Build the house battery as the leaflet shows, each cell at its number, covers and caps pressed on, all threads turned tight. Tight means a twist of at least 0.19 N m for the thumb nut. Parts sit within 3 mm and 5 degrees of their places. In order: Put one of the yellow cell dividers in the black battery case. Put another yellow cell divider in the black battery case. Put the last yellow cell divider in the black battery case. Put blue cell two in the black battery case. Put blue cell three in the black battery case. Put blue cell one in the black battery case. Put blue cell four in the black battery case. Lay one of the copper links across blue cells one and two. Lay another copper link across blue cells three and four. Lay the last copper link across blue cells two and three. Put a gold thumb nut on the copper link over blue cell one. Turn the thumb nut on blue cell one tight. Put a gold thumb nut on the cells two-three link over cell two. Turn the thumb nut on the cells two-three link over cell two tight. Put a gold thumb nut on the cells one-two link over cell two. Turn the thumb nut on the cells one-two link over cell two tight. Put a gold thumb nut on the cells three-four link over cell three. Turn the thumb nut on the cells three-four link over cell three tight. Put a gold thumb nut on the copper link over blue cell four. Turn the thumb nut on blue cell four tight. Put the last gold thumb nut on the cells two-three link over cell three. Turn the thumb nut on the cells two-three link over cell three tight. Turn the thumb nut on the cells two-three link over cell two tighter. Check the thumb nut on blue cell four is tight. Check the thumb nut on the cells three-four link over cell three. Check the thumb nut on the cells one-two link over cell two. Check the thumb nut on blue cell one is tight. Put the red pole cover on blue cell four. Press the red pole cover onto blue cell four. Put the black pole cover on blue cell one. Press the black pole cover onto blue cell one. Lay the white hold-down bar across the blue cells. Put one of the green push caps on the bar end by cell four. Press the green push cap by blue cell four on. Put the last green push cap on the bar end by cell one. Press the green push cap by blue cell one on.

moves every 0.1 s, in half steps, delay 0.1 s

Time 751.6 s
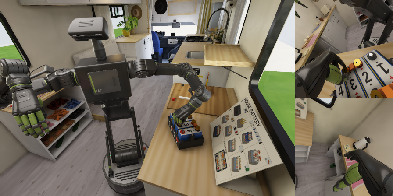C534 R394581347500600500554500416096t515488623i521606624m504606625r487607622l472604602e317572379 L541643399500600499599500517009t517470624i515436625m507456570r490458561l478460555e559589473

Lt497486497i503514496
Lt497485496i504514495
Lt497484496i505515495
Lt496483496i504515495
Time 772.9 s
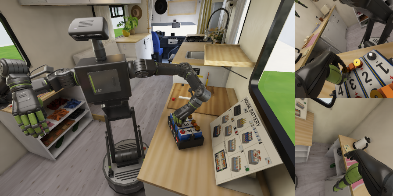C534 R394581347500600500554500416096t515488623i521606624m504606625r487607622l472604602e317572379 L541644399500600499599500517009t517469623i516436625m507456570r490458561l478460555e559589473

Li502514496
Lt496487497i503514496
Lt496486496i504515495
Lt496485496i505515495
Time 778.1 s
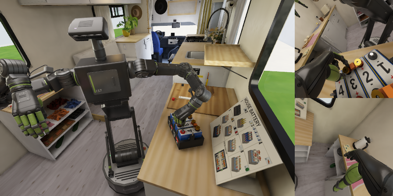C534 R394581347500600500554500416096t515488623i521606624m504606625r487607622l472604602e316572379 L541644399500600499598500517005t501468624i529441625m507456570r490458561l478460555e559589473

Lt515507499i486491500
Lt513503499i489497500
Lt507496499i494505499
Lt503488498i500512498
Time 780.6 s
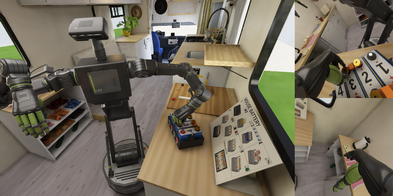C534 R394581347500600500554500416096t515488623i521606624m504606625r487607622l472604602e317572379 L541644399500600499599500517010t516471624i515435625m507456570r490458561l478460555e559589473

hold
Lt497487496i503514496
Lt497486496i504514495
Lt497485496i505515495
Lt497484496
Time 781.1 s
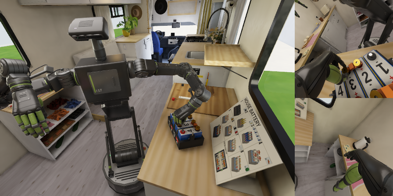C534 R394581347500600500554500416096t515488623i521606624m504606625r487607622l472604602e317572379 L541644400500600499599500517009t513470624i518437625m507456570r490458561l478460555e559589473

Lt498483497i503515496
Lt499483497i501515496
Lt501483497i500515496
Lt496496500i503502500
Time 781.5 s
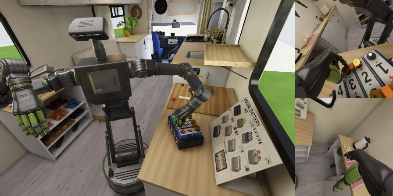C534 R394581347500600500554500416096t515488623i521606624m504606625r487607622l472604602e317572379 L541644400500600499598500517004t506467624i525440625m507456570r490458561l478460555e559589473

Lt495499500i504499500
Lt494500499i505498499
Lt498502499i502496500
Lt505506499i496493500
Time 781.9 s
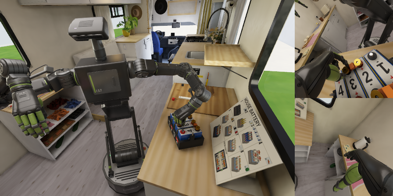C534 R394581347500600500554500416096t515488623i521606624m504606625r487607622l472604602e316572379 L541644399500600499598500517003t500466624i529441625m507456570r490458561l478460555e559589473

Lt512508500i490491501
Lt515506500i486493500
Lt512502500i490498500
Lt506494499i495506499
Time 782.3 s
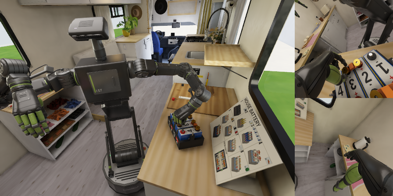C534 R394581347500600500554500416096t515488623i521606624m504606625r487607622l472604602e317572379 L541644400500600499599500517014t513473624i518432625m507456570r490458561l478460555e559589473

Lt502487498i500513498
Lt501485497i502515497
Lt497487496i502514496
Lt497487496i503514496
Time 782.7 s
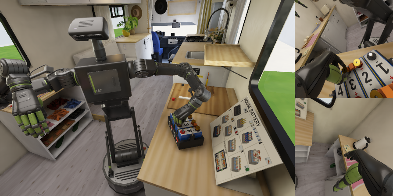C534 R394581347500600500554500416096t515488623i521606624m504606625r487607622l472604602e317572379 L541644400500600499599500517009t517469624i515436625m507456570r490458561l478460555e559589473

Lt496487496i504514495
Lt496486496i505515495
Lt496485496
Lt497484497i503515496
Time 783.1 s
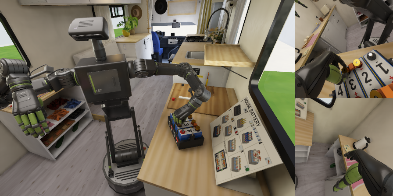C534 R394581347500600500554500416096t515488623i521606624m504606625r487607622l472604602e317572379 L541644400500600499599500517008t512469624i520437625m507456570r490458561l478460555e559589473

Lt499483497i502515496
Lt500483497i501515496
Lt502483497i499514496
Lt495498500i503501500
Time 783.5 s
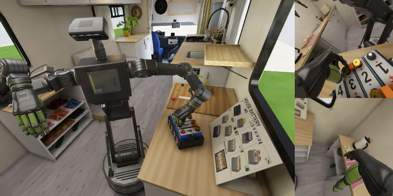C534 R394581347500600500554500416096t515488623i521606624m504606625r487607622l472604602e317572379 L541644399500600499598500517003t506466624i527441625m507456570r490458561l478460555e559589473

Lt493500499i504498499
Lt494501499i503497500
Lt501504499i499494500
Lt509507500i492491501
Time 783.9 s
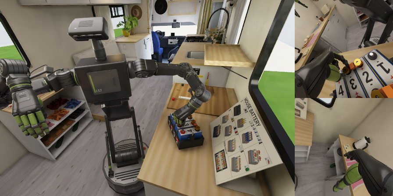C534 R394581347500600500554500416096t515488623i521606624m504606625r487607622l472604602e316572379 L541644399500600499598500517003t500466624i529441625m507456570r490458561l478460555e559589473

Lt515507500i487491500
Lt514504500i488497500
Lt508498499i493503499
Lt503490498i499511498
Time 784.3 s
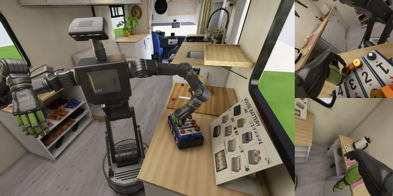C534 R394581347500600500554500416096t515488623i521606624m504606625r487607622l472604602e317572379 L541644400500600499599500517014t514473624i517432625m507456570r490458561l478460555e559589473

Lt501485497i502515497
Lt497487497i502515497
Lt497487497i502514496
Li503514496
